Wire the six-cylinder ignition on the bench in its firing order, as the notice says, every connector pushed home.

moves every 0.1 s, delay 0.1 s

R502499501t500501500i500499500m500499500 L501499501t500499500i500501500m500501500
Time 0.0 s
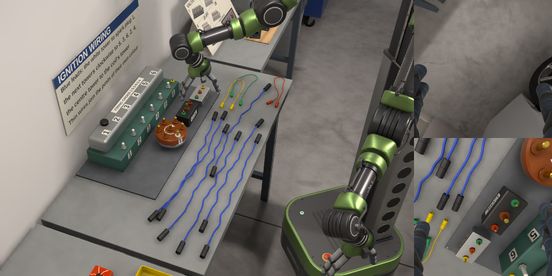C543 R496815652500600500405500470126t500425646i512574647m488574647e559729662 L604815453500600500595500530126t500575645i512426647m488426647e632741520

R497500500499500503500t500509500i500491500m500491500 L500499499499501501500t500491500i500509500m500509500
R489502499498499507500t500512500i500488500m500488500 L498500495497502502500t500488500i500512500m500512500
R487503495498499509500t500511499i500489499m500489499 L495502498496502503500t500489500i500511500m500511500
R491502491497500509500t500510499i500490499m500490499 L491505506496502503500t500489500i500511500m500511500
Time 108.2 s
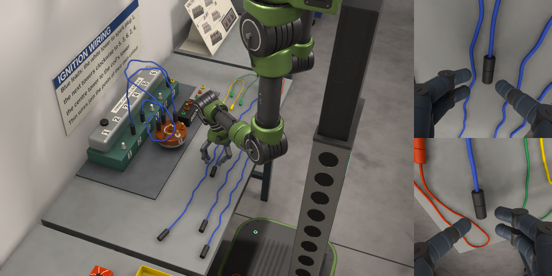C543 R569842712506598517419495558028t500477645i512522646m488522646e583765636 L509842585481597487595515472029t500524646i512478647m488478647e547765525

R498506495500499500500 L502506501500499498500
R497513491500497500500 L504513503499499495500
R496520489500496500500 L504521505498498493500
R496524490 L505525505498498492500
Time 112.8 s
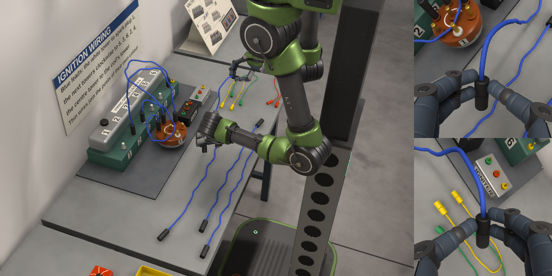C543 R531824690434575503450452572010t500486644i512514646m488513646e588764621 L501823590460575552592530526010t500513643i512486646m488485646e576756508

R477497478484503518500 L490492501521489508500
R478496477484503518500 L490493501521489508500
R479495476484502518500 L490493501521489508500
R479494475484501517500 L490493501521489507500
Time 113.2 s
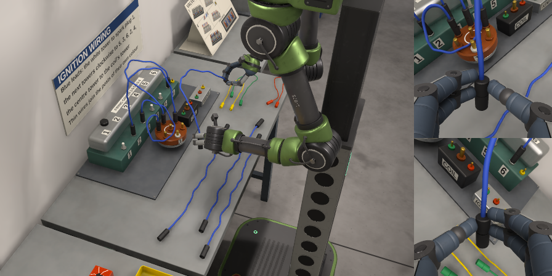C543 R523823683420560494462457582010t500486644i512514646m488513646e588764621 L497820591448558563585529543010t500513643i512486646m488485646e583753510

R480493474484501517500 L489492502521489507500
R480493473485501518500 L488491502521489507500
R481493473484501518500 L487491502520489507500
R481494473484501517500 L487491501519489507500t500484493i500518491
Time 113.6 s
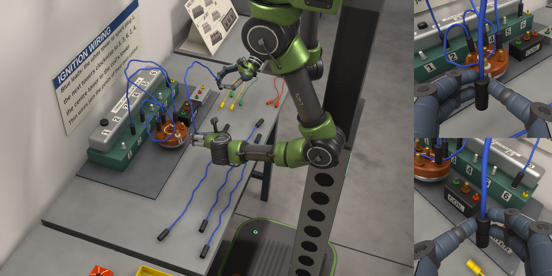C543 R516820675410542486471466589010t500486644i512514646m488513646e588764621 L494817592436538567577523559010t500513643i512486646m488485646e585752511

R483494475484501517500 L488492500517491507500
R485495478484502516500 L490494499513492505500
R488497482486502513500 L493496498509494503500
R491498487489502510500
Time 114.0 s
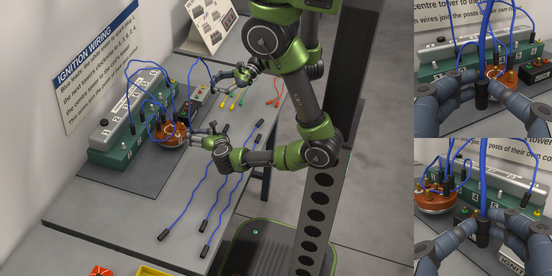C543 R510818666404521482478478595010t500486644i512514646m488513646e589764621 L489814592427521565568516571010t500513644i512486646m488486646e584753512

R495498491493501507500
R498499495496501504500 L500500500
L500500500
hold
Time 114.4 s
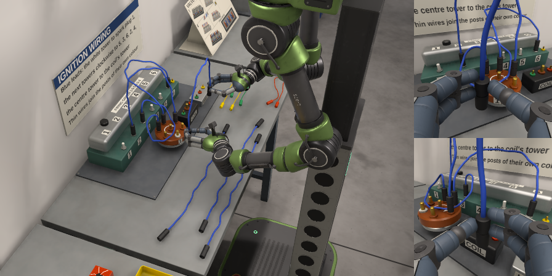C543 R507817663402510482481486597010t500486644i512514646m488513646e589764623 L488813592425517564566514574010t500513644i512486646m488486646e583754511

hold
hold
hold
hold
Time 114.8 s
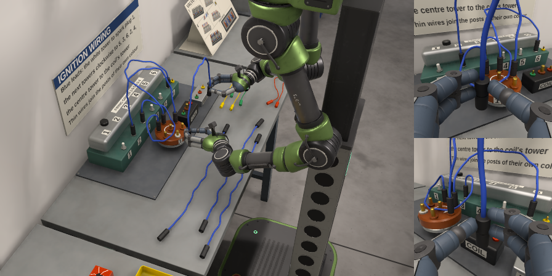C543 R507817663402510483481486597010t500486644i512514646m488513646e589764623 L488813592425517564566514574010t500513644i512486646m488486646e583754511

Rt500517493m500481491
hold
hold
R492498497501500499500
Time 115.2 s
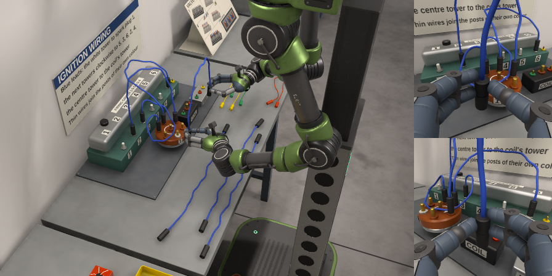C543 R507817663402510483481486597011t500486644i512514646m488513646e589764623 L488813592425517564566514574010t500513644i512486646m488486646e583754511

R481497495501501498500
R464496492502501497500
R451494489501502496500
R439493486500504496500t500519492i500482492m500480491
